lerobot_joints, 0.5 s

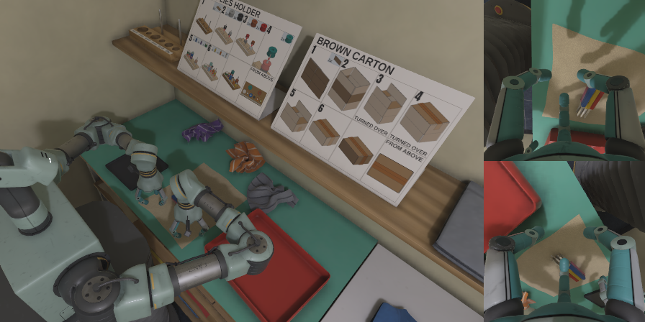R joints 84 27 -84 124 -133 118 125, 381 -77 92, 0 0 -100, -36 93 0, 69, tips 0 -43 146, 36 21 146, -37 21 146. L joints 73 35 -75 129 -144 128 88, 374 132 69, 0 0 -100, 73 68 0, 47, tips 0 31 146, 27 -16 146, -27 -16 146. Torso joints 292. Base. Camera 47 -579 1043, 53 46 -71, 70 -71 6
{"right_j1.pos": 83.8, "right_j2.pos": 26.9, "right_j3.pos": -83.8, "right_j4.pos": 123.7, "right_j5.pos": -132.7, "right_j6.pos": 118.1, "right_j7.pos": 125.4, "right_grip.pos": 49, "right_thumb_x.pos": 0.0, "right_thumb_y.pos": -43.3, "right_thumb_z.pos": 146.3, "right_index_x.pos": 36.3, "right_index_y.pos": 20.9, "right_index_z.pos": 146.2, "right_middle_x.pos": -36.7, "right_middle_y.pos": 21.0, "right_middle_z.pos": 146.2, "left_j1.pos": 73.2, "left_j2.pos": 35.4, "left_j3.pos": -75.3, "left_j4.pos": 128.9, "left_j5.pos": -144.0, "left_j6.pos": 127.9, "left_j7.pos": 87.9, "left_grip.pos": 33, "left_thumb_x.pos": 0.0, "left_thumb_y.pos": 31.4, "left_thumb_z.pos": 146.2, "left_index_x.pos": 26.9, "left_index_y.pos": -15.7, "left_index_z.pos": 145.9, "left_middle_x.pos": -27.1, "left_middle_y.pos": -15.8, "left_middle_z.pos": 146.4, "t1.pos": 292.1, "forward.pos": 0.0, "left.pos": 0.0, "turn_left.pos": 0.0}

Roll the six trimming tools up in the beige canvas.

{"right_j1.pos": 80.9, "right_j2.pos": 22.8, "right_j3.pos": -86.5, "right_j4.pos": 125.1, "right_j5.pos": -135.9, "right_j6.pos": 116.5, "right_j7.pos": 126.8, "right_grip.pos": 27, "right_thumb_x.pos": 0.0, "right_thumb_y.pos": -26.9, "right_thumb_z.pos": 143.9, "right_index_x.pos": 18.6, "right_index_y.pos": 10.1, "right_index_z.pos": 142.5, "right_middle_x.pos": -18.9, "right_middle_y.pos": 10.1, "right_middle_z.pos": 142.5, "left_j1.pos": 69.5, "left_j2.pos": 37.0, "left_j3.pos": -74.2, "left_j4.pos": 132.6, "left_j5.pos": -147.2, "left_j6.pos": 129.6, "left_j7.pos": 97.5, "left_grip.pos": 32, "left_thumb_x.pos": 0.0, "left_thumb_y.pos": 30.0, "left_thumb_z.pos": 147.0, "left_index_x.pos": 25.8, "left_index_y.pos": -14.8, "left_index_z.pos": 146.8, "left_middle_x.pos": -26.5, "left_middle_y.pos": -14.8, "left_middle_z.pos": 146.5, "t1.pos": 292.1, "forward.pos": 0.0, "left.pos": -0.2, "turn_left.pos": 0.0}
